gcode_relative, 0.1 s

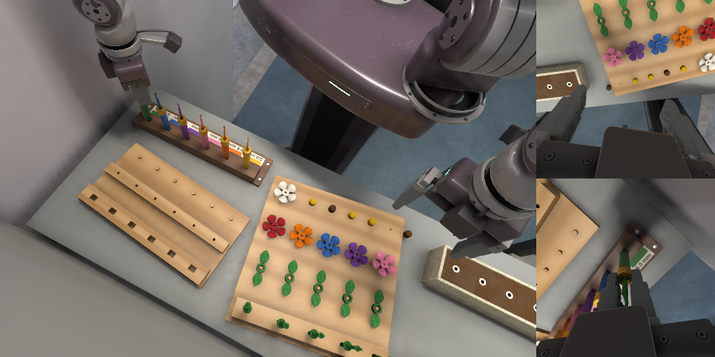R 342 -257 119, 0 1 -100, -40 -92 0, 16. L 208 313 246, 0 1 -100, 0 -100 -1, 94. Base. Camera 499 199 663, -36 -23 -91, -70 71 10

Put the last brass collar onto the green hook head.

T1 G91 G1 X1.2 Y0.9 Z0.0 A-0.4 B0.0 C-12.0 S0.0
